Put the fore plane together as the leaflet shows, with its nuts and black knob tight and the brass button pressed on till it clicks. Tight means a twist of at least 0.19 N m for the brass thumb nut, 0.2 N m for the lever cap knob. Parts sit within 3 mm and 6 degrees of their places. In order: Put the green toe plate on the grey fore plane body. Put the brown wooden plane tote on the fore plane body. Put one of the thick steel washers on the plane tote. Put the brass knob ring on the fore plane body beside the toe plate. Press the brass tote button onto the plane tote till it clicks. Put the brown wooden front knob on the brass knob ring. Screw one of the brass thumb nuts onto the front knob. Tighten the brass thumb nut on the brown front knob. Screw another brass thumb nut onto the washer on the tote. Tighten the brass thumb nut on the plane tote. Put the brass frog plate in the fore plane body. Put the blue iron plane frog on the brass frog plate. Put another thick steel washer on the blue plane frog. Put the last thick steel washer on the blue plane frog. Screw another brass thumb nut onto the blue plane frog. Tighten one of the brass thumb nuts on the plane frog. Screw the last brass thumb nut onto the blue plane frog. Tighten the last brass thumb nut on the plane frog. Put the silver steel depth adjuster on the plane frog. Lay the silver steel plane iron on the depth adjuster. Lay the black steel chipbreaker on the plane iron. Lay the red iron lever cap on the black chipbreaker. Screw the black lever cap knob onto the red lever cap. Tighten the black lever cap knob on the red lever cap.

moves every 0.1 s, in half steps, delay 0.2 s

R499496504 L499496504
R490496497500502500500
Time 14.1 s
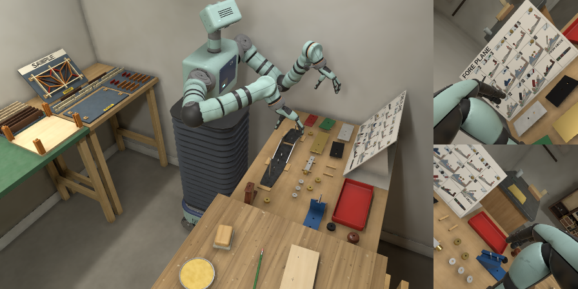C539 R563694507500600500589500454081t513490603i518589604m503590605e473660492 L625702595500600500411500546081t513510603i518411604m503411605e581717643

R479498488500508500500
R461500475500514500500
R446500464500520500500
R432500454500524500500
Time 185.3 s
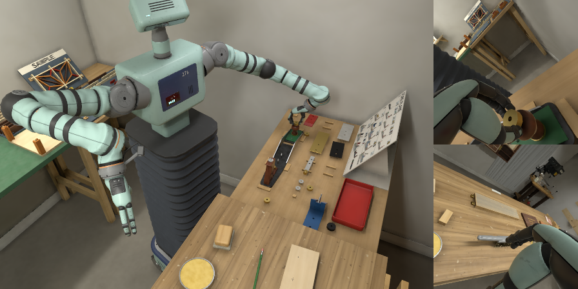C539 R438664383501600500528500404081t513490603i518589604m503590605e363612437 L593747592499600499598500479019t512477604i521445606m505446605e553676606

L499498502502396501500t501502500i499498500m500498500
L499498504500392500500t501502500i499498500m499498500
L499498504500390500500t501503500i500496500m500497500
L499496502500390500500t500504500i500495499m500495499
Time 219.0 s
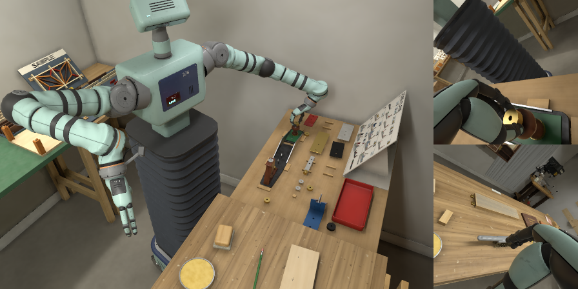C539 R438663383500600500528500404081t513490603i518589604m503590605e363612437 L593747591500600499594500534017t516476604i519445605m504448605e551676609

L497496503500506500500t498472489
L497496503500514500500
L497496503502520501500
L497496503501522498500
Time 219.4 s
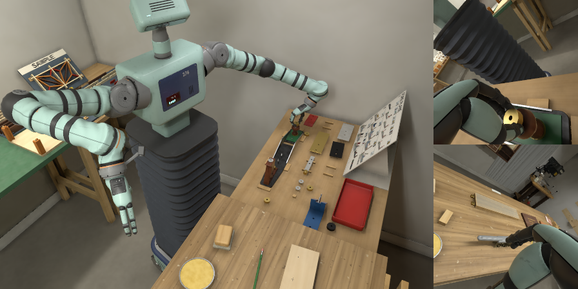C539 R438663383500600500528500404081t513490603i518589604m503590605e363612437 L593747591500600499596500528017t515476605i519445605m505448605e552676608

L496496505501518498500
L496496505500510500500
Lt497473488
hold
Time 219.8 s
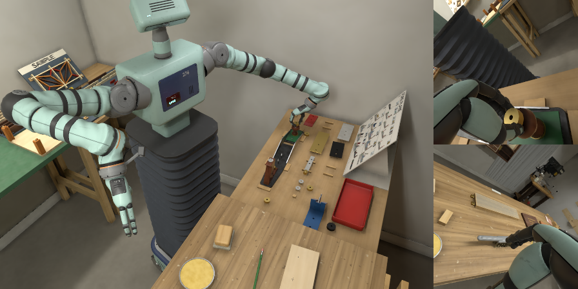C539 R438664383500600500528500404081t513490603i518589604m503590605e363612437 L593747591500600499598500518017t515476605i519444605m505449605e552676607

hold
L496496505500510500500
L496496505500520500500
L498496506500524500500t495473489i499516495m500509496
L498496506502522501500
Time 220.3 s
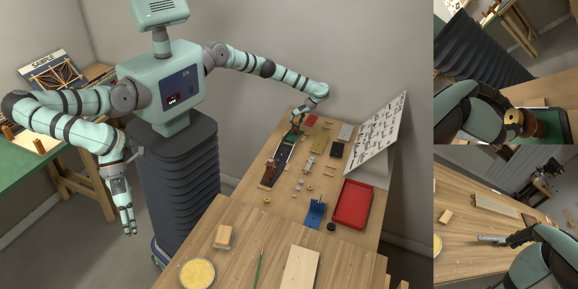C539 R438663383500600500528500404081t513490603i518589604m503590605e363612437 L593747591500600499599500513017t515476604i519444605m505449605e552676607

L498496506502514499500
hold
L498496506500504500500t494474489i499518494
hold
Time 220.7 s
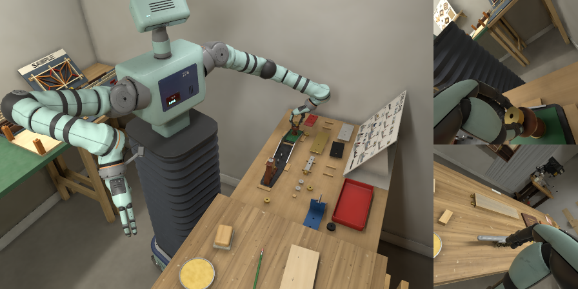C539 R438664383500600500528500404081t513490603i518589604m503590605e363612437 L593747591500600500600500501017t516475604i519443606m505449605e553676606

hold
L498496506498512499500
L497496503500520500500
L497496503501524498500
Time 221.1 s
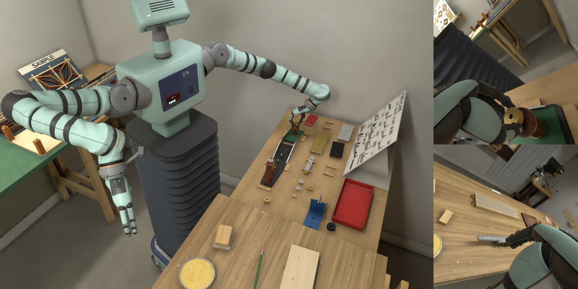C539 R438663383500600500528500404081t513490603i518589604m503590605e363612437 L593747591500600499600500498016t515475604i522444606m504449605e553676606

L498496506501524498500t493474489
L500496508500514500500t503477491i495520493m500509496
Lt512481493i496517495m500510495
Lt513485494
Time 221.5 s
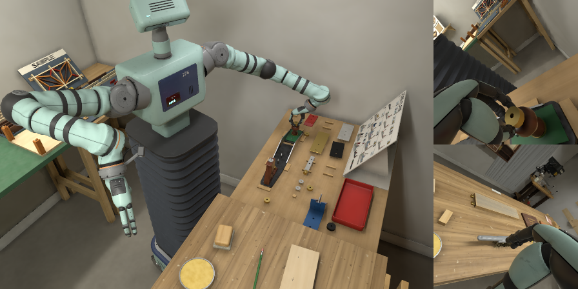C539 R438664383501600500528500404081t513490603i518589604m503590605e363612437 L593747591500600500599500484002t502463599i522445605m505453604e553677606

Li497516495m500510495
Lt511489496
L507498506500498500500t510498500i498510497m500505497
L507498506500496500500t507514505i499499499m500493500
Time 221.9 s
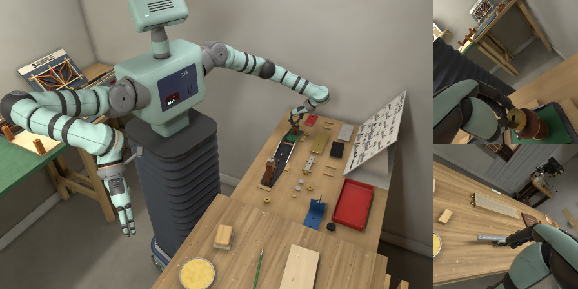C539 R437664383501600500528500404081t513490603i518589604m503590605e363612437 L592747591500600499598500483000t504458598i521447606m506453604e553677606

L506498508501496498500t507525506i500491500m500485501
L506498508501494498500t509528506i500490499m500486500
Lt511533506i499490500m500490501
L510498507t513536506i499496500
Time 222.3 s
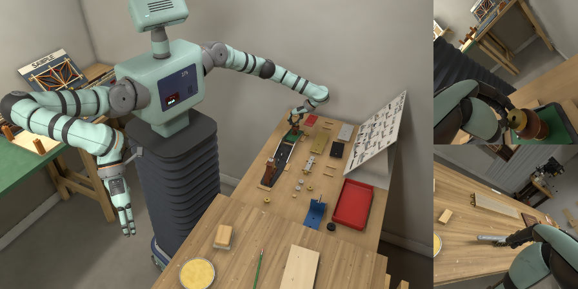C539 R437664383501600500528500404081t513490603i518589604m503590605e363612437 L591747591500600499599500486010t504462599i521439605m506440605e552677606

Lt513536504
Lt516534502
Lt504507500
Lt497491501
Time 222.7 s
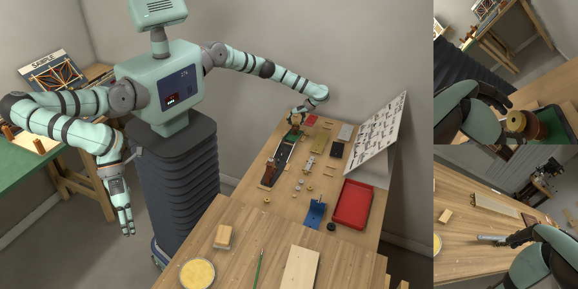C539 R438663384501600500528500404081t513490603i518589604m503590605e364612437 L593747592500600499599500486047t517496604i520437605m506437605e553677606

Lt495486501
Lt496489500
L494494498
L494494498t499497500
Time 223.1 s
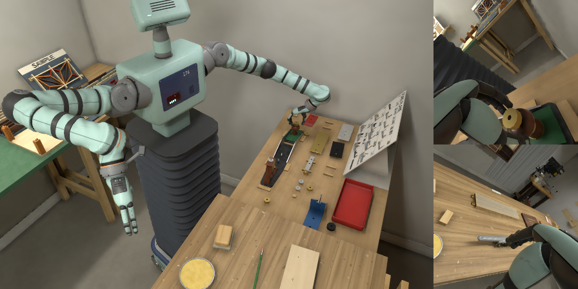C539 R438663383501600500528500404081t513490603i518589604m503590605e364612437 L593747592500600500599500486037t514487605i520437605m506437605e553676606

hold
hold
hold
hold
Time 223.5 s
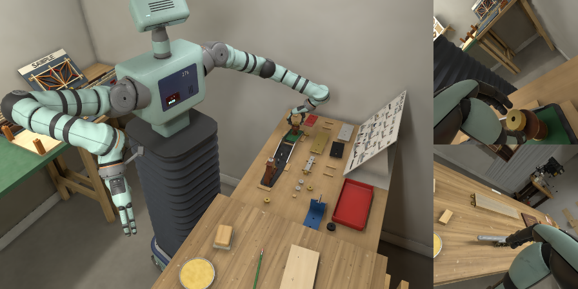C539 R438663384500600500528500404081t513490603i518589604m503590605e363612437 L593747591500600500599500486035t513485605i520437605m506437605e552676607

L498482499
L497466495t499501500i500499500m500498500
L490454483500498500500
L483446466500496500500
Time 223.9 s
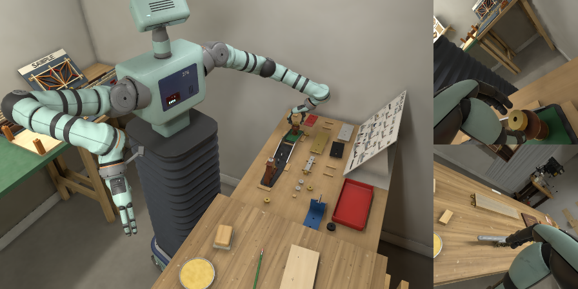C539 R438663383500600500528500404081t513490603i518589604m503590605e363612437 L593743591500600500599500486035t513485605i520437605m506437605e553674608

L470442444499494502500
L460444422499490502500
L452458405499488502500
L447472394498488501500
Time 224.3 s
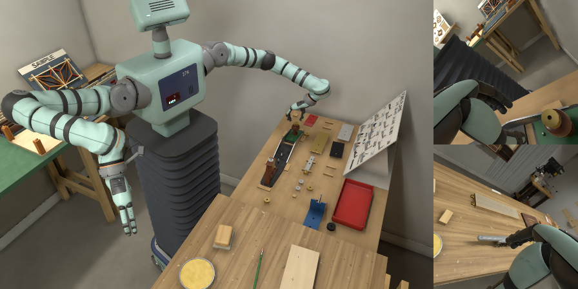C539 R438663384500600500528500404081t513490603i518589604m503590605e363612437 L587732579501600500600499491037t512485605i520436605m506435605e554667613

L446486389498490501500
L445494387499490502500
L445496387499488502500
L447496387498488501500
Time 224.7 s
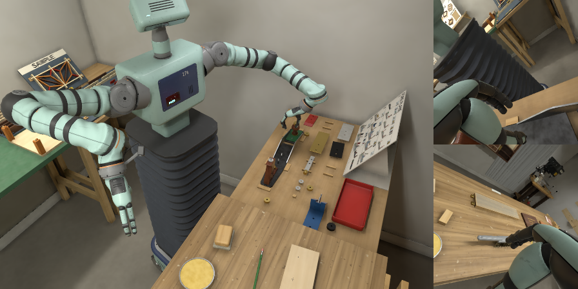C539 R438664383500600500528500404081t513490603i518589604m503590605e363612437 L574729551501600501600499500037t512485605i520436605m506435605e556669606

L447496387498488501500
L445498387498488501500
L443498386498490499500
L445496387498490499500
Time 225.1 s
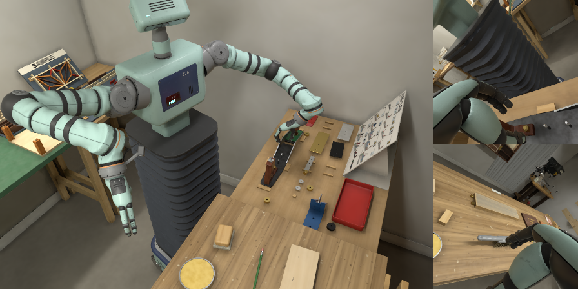C539 R438664383500600500528500404081t513490603i518589604m503590605e363612437 L565729529500600501600500508037t512485605i520436605m506435605e559675592

L445500387498488499500e490532416
L446506389498488499500e481534412
L448524396498488499500
L453544403498488499500
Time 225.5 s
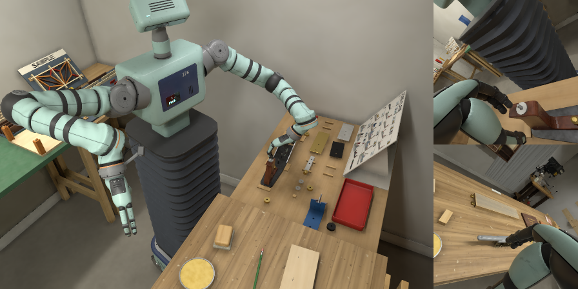C539 R438664383500600500528500404081t513490603i518589604m503590605e363612437 L553730504500600501599500516037t512485605i520436605m506435605e557681574

L462562423496490499500
L472572444496490499500
L478568460498492499500
L483560470499494498500
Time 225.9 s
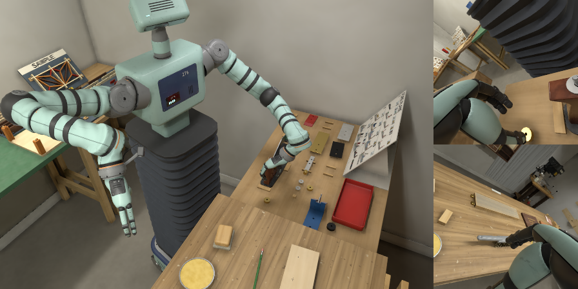C539 R438664383500600500528500404081t513490603i518589604m503590605e363612437 L545745485499600501597501524037t512485605i520436605m506435605e549689557

L488552478497494497500
L492542485
L496528493
L497518497
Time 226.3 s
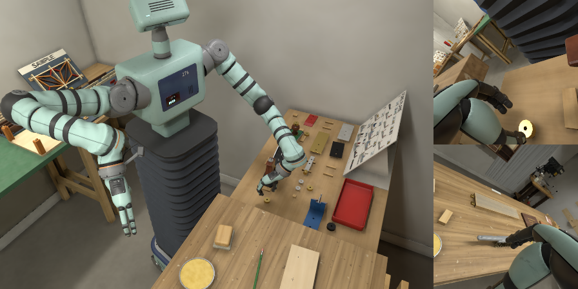C539 R438664383501600500528500404081t513490603i518589604m503590605e363612437 L542755481499600500596501527037t512485605i520436605m506435605e543692550

hold
L499500502
hold
hold
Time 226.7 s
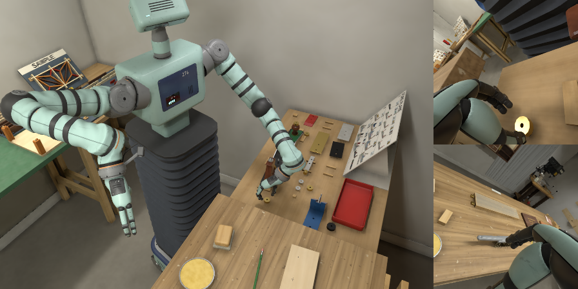C539 R438664383501600500528500404081t513490603i518589604m503590605e363612437 L542758480500600500596500527037t512485605i520436605m506435605e542693548

hold
hold
L501498502
L505500504
L507500506
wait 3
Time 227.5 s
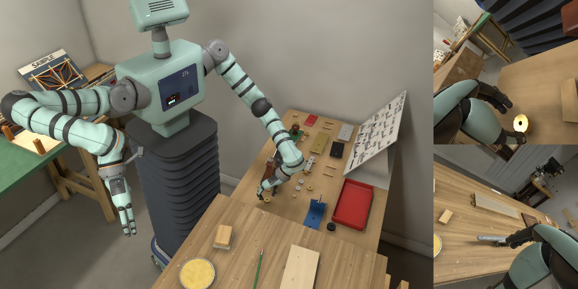C539 R438664383501600500528500404081t513490603i518589604m503590605e363612437 L543758481500600500596500527037t512485605i520436605m506435605e542693548

L499510502502498501500
L499522502
L499522504
L499520504
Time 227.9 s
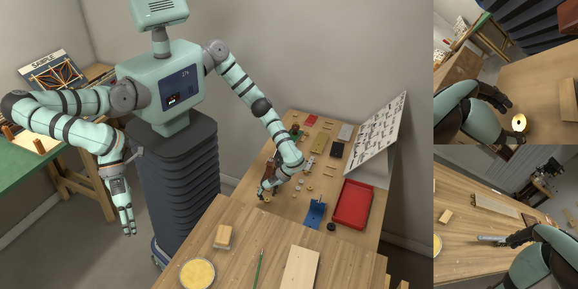C539 R438664383501600500528500404081t513490603i518589604m503590605e363612437 L543761481499600501596500528037t512485605i520436605m506435605e541693547

L499514502
L501506502
hold
hold
